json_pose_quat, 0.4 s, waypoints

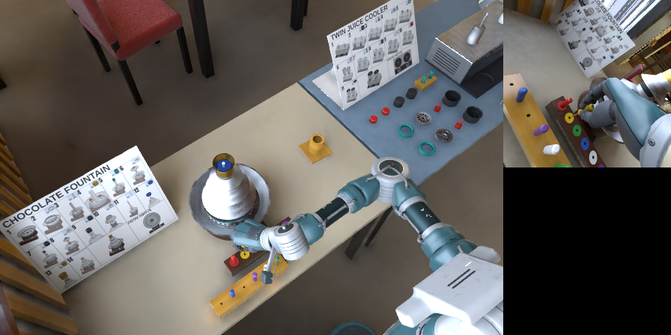R 503 120 130, 15 4 -99, 86 49 15, 2, tips 15 38 124, 23 51 124, 7 59 125, -10 43 56, -22 42 51. Base. Camera 161 302 1222, 43 -28 -86, -59 -81 -3
{"arm": {"position": [0.503, 0.120, 0.130], "rotation": [0.057, 0.502, 0.861, 0.054], "gripper": 0.002, "thumb": [0.015, 0.038, 0.124], "index": [0.023, 0.051, 0.124], "middle": [0.007, 0.059, 0.125], "ring": [-0.010, 0.043, 0.056], "little": [-0.022, 0.042, 0.051]}, "base": [0.000, 0.000, 0.000]}

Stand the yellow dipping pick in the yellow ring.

{"arm": {"position": [0.502, 0.121, 0.126], "rotation": [0.052, 0.502, 0.862, 0.050], "gripper": 0.000, "thumb": [0.014, 0.052, 0.119], "index": [0.023, 0.052, 0.124], "middle": [0.006, 0.045, 0.118], "ring": [-0.011, 0.042, 0.056]}}
